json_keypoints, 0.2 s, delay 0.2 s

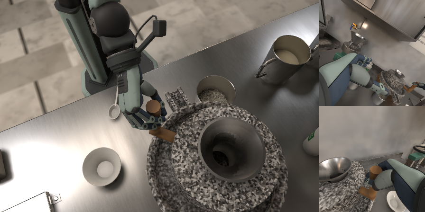R 473 -541 322, 70 -2 -71, -1 -100 1, 4, tips 14 32 102, 17 45 103, 4 53 105, -11 58 103. L 557 70 417, -16 -98 -12, -99 16 0, 81, tips 13 10 103, 18 -89 104, 3 -89 105, -11 -90 102. Camera 535 -716 768, -15 40 -91, 94 33 -1
{"right": {"points": [388.4, -538.8, 407.7, 473.0, -528.9, 322.2, 472.6, -553.1, 322.5], "thumb": [13.8, 32.0, 102.4], "index": [17.2, 44.6, 103.0], "middle": [4.0, 52.9, 105.5], "ring": [-11.2, 57.9, 102.5]}, "left": {"points": [576.5, 187.1, 431.3, 507.2, 77.9, 416.8, 606.4, 61.3, 416.7], "thumb": [12.6, 10.3, 103.3], "index": [17.8, -89.0, 104.3], "middle": [3.3, -89.5, 105.3], "ring": [-10.6, -90.1, 102.1]}}

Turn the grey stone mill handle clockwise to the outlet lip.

{"right": {"points": [410.3, -460.3, 409.9, 495.5, -458.3, 324.8, 493.6, -478.2, 324.8], "thumb": [10.8, 39.1, 99.6], "index": [17.2, 42.8, 102.1], "middle": [4.0, 43.7, 101.6], "ring": [-10.2, 48.6, 99.5]}, "left": {"points": [575.4, 188.7, 431.4, 506.2, 79.5, 417.0, 605.4, 62.9, 417.1]}}
